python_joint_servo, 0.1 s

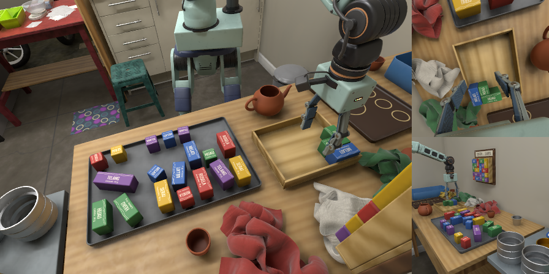R joints -34 55 -11 58 9 68 95, 602 308 904, 0 -1 -100, -94 -33 0, 80. Torso joints 335. Camera 982 67 1352, -65 -7 -75, -2 100 -8
arm.servo_j([-0.588, 0.969, -0.191, 1.009, 0.162, 1.179, 1.649])
arm.gripper.move(0.080)
torso.move(0.335)

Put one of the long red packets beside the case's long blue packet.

arm.servo_j([-0.512, 0.931, -0.195, 1.076, 0.162, 1.150, 1.569])
